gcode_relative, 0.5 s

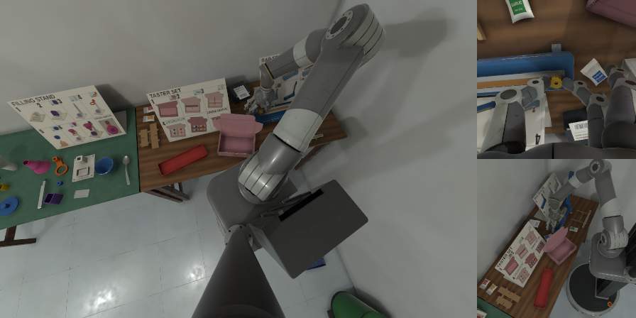R 464 -319 102, 0 0 -100, 39 92 0, 19, tips 0 -23 175, 30 95 176, 0 20 177, -30 94 176. Camera -11 128 912, 31 -19 -93, -51 -86 0

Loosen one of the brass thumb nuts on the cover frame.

G91 G1 X-0.5 Y0.1 Z0.3 A0.1 B-0.1 C-17.1 S21.1
M100 (thumb) 0.0 -14.6 4.8
M100 (middle) 0.0 22.6 8.5
